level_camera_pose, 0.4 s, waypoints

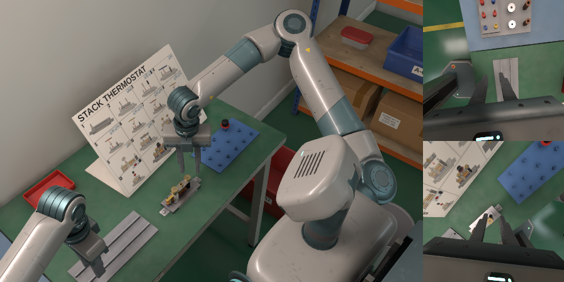R -73 939 739, 0 100 0, 100 0 0, 34. L -291 909 417, 1 100 0, -80 1 60, 33. Base. Camera 1026, -1 74 67, 100 1 0
R482735435500600500600500500034 L427727354501600500420501560033 B500500500

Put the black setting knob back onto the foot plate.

R492734455500600499574500567034 L427727355501600500420501560033
